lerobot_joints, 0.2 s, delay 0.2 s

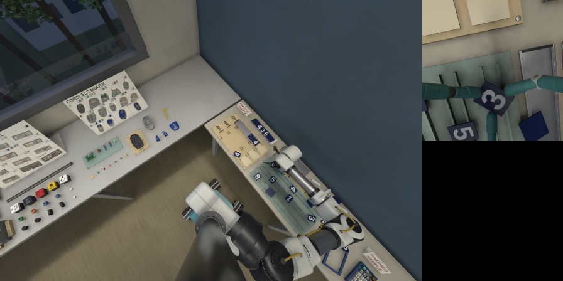R joints 64 36 -96 109 61 -77 129, 495 -92 6, 2 0 -100, 62 -78 1, 36, tips 0 -23 166, 22 11 167, -23 12 167. Torso joints 453. Base. Camera 20 32 1144, 26 25 -93, 69 -72 0
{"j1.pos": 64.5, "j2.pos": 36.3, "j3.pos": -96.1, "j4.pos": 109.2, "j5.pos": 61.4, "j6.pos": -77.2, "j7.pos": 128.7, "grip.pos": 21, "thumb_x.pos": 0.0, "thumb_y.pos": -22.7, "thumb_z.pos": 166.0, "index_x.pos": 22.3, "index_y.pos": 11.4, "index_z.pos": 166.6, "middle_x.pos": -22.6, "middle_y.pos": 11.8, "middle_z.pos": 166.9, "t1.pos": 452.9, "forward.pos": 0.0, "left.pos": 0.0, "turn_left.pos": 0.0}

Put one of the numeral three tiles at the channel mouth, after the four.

{"j1.pos": 66.2, "j2.pos": 34.2, "j3.pos": -97.9, "j4.pos": 108.0, "j5.pos": 62.1, "j6.pos": -76.4, "j7.pos": 115.0, "grip.pos": 12, "thumb_x.pos": 0.0, "thumb_y.pos": -21.8, "thumb_z.pos": 165.3, "index_x.pos": 17.9, "index_y.pos": 10.5, "index_z.pos": 165.2, "middle_x.pos": -19.0, "middle_y.pos": 10.8, "middle_z.pos": 165.5, "t1.pos": 452.9, "forward.pos": 0.0, "left.pos": -0.1, "turn_left.pos": 0.0}
